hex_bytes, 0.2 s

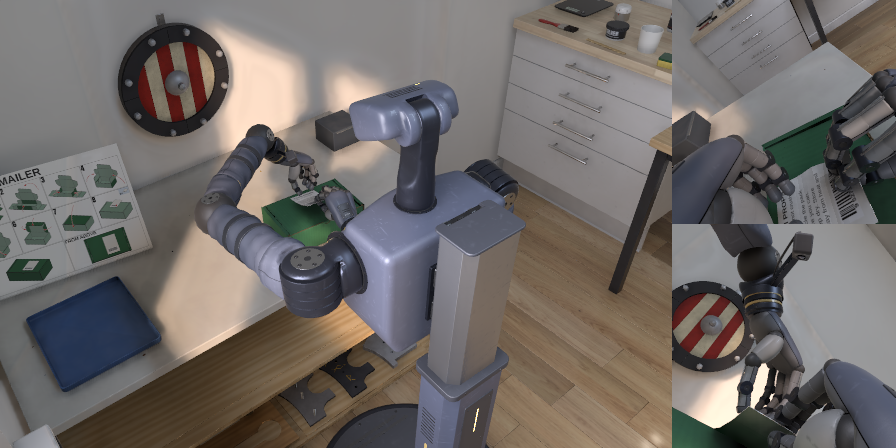R -78 1028 1349, -48 42 77, -15 -91 39, 0, tips 15 41 124, 20 52 125, 4 53 125, -12 49 121, -28 50 110. L -121 1020 1396, 6 100 -7, -74 -1 -67, 24, tips 15 -29 123, 21 -67 125, 4 -69 125, -13 -68 121, -28 -71 110. Base. Camera 1143, -2 64 77, 100 3 0

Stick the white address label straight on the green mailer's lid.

7FE7B0802800800800FFF8008008008008008008008008008008008008008008008437D68CC81980F808C248007EC7F680080C7F380081B7F7800800800800800800800800800
